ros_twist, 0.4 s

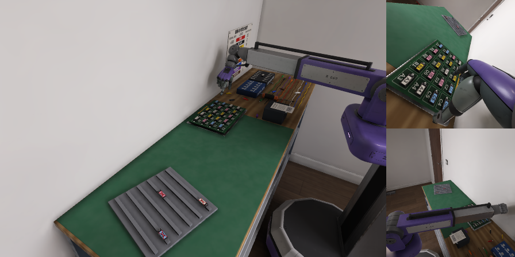R 736 -188 109, 2 1 -100, 19 98 1, 65, tips 15 -10 122, 15 103 119, 6 36 86, -9 31 78, -18 32 70. Base. Camera 467 1023 654, 30 -78 -55, -93 -37 2

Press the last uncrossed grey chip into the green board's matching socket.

finished: true
